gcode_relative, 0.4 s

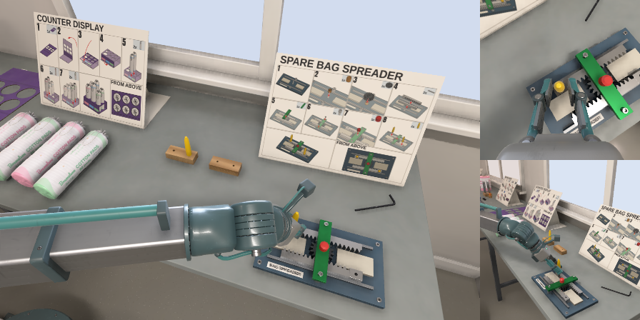R 504 -761 55, 55 -32 -78, -51 -86 0, 28. Base. Camera 178 -721 617, 64 18 -75, 29 -96 2

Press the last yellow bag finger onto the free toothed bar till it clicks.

G91 G1 X0.2 Y1.0 Z52.4
